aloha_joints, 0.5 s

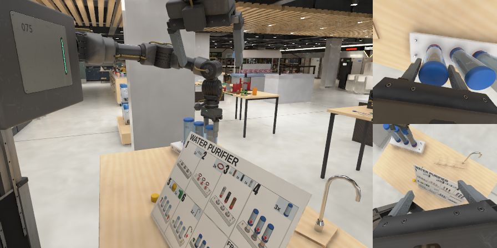R joints 104 34 -69 107 -84 13 -75, 532 -120 487, 21 46 -86, 91 -42 0, 110. L joints 87 40 -104 66 -74 4 144, 594 417 165, 0 0 -100, -46 89 0, 66. Torso joints 851. Base. Camera 487 -605 480, -1 97 -26, 100 0 0
[1.511, 0.705, -1.809, 1.160, -1.300, 0.067, 2.520, 0.60, 1.813, 0.587, -1.196, 1.866, -1.465, 0.235, -1.308, 1.00, 0.851, 0.000, 0.000, 0.000]

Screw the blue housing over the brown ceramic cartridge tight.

[1.522, 0.707, -1.839, 1.167, -1.278, 0.082, 2.526, 0.49, 1.812, 0.585, -1.196, 1.870, -1.465, 0.233, -1.304, 1.00, 0.852, 0.000, 0.000, -0.001]
